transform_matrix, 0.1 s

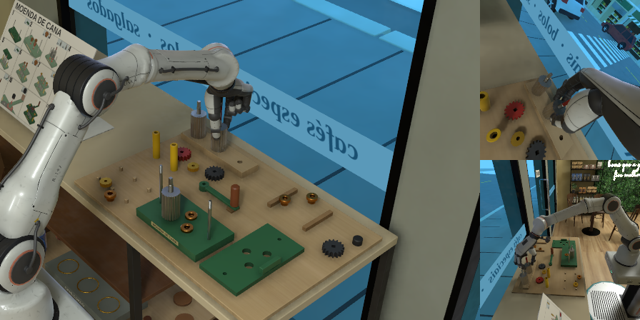R 781 191 100, 0 0 -100, 83 56 0, 34, tips 21 38 176, 34 92 179, 9 93 178, -14 58 85, -30 58 77. Base. Camera -379 -1063 1176, 58 58 -57, 73 -68 5
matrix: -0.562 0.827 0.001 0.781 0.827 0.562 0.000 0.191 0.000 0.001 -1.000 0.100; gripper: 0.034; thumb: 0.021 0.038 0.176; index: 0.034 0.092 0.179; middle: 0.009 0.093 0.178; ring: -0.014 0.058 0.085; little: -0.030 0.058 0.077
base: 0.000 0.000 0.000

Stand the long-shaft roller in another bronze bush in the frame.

matrix: -0.563 0.826 0.000 0.780 0.826 0.563 -0.002 0.191 -0.002 -0.001 -1.000 0.108; gripper: 0.019; thumb: 0.024 0.066 0.168; index: 0.031 0.075 0.174; middle: 0.008 0.080 0.173; ring: -0.014 0.059 0.082; little: -0.030 0.058 0.074
